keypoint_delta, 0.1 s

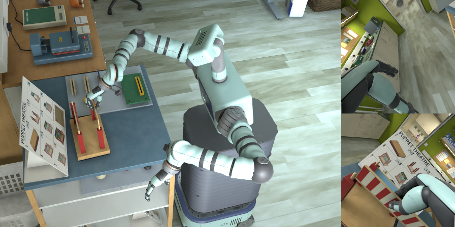R -312 1321 1288, -7 100 -5, -94 -9 -33, 1, tips 13 32 104, 18 45 106, 3 45 105. L -15 1322 853, 0 100 0, 76 0 65, 81, tips 13 10 103, 18 -89 104, 3 -90 105. Base. Camera 1525, 2 72 69, 100 -3 0

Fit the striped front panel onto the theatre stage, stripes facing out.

R499506500497499499505500502t502510496i499494498m500496498 L500500500 B500500500
